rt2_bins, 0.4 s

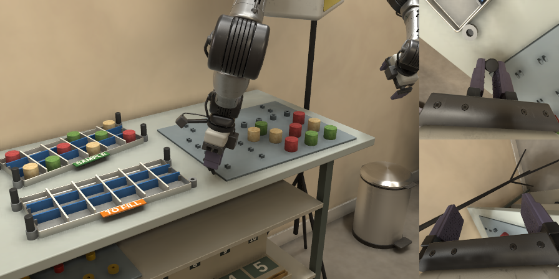R -250 -231 159, 37 -62 -69, -49 50 -71, 94. L 112 351 62, 20 2 -98, 15 -99 1, 16. Base. Camera -371 1382 644, 39 -82 -42, -90 -43 0

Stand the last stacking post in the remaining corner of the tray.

0 128 128 128 128 128 128 0 140 150 130 137 60 69 254 128 128 128
